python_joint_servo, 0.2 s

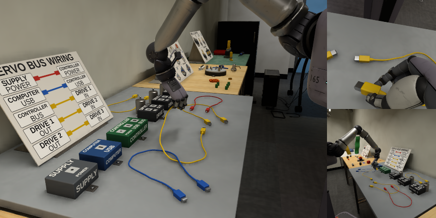R joints 132 8 -25 99 7 -56 -139, 367 -356 921, -13 -54 -83, -46 77 -43, 5, tips 13 27 104, 13 51 105, 6 38 53, -8 36 47. Torso joints 790. Base. Camera 589 535 1209, -18 -93 -31, -98 19 0
arm.servo_j([2.299, 0.145, -0.435, 1.722, 0.119, -0.969, -2.430])
arm.gripper.move(0.005)
arm.move_thumb(0.013, 0.027, 0.104)
arm.move_index(0.013, 0.051, 0.105)
arm.move_middle(0.006, 0.038, 0.053)
arm.move_ring(-0.008, 0.036, 0.047)
torso.move(0.790)
base.move(0.000, 0.000, 0.000)

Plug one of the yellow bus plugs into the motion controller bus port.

arm.servo_j([2.455, 0.174, -0.469, 1.854, 0.213, -0.789, -2.363])
arm.gripper.move(0.000)
arm.move_thumb(0.014, 0.037, 0.101)
arm.move_index(0.015, 0.040, 0.102)
arm.move_ring(-0.008, 0.036, 0.046)
